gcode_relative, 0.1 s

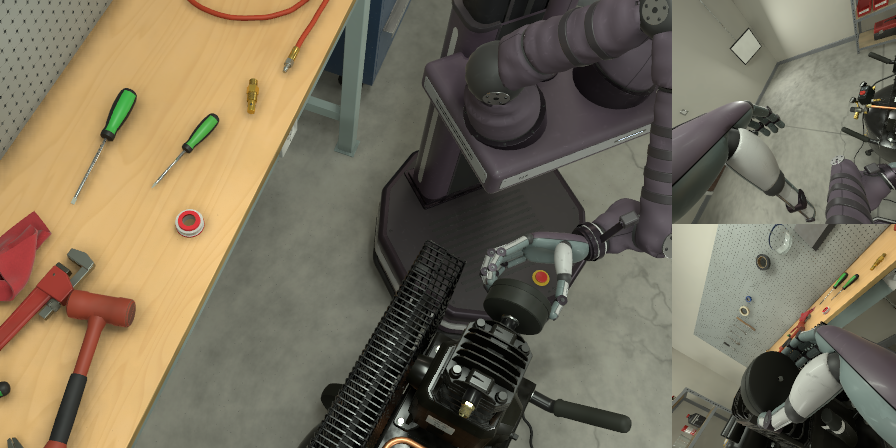R 474 -379 191, 60 -80 0, -80 -60 0, 92, tips 15 -9 140, 21 99 140, 4 98 140, -13 92 136, -27 96 121. L 480 -93 471, 0 0 -100, -100 0 0, 114, tips 15 24 137, 21 -109 141, 4 -109 141, -13 -110 136, -28 -111 118. Camera 786 -885 1345, -42 22 -88, 41 91 3

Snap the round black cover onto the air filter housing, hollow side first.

T1 G91 G1 X-1.1 Y1.6 Z-0.3 A0.0 B0.0 C0.0 S77.7
T2 G91 G1 X0.0 Y-0.1 Z0.0
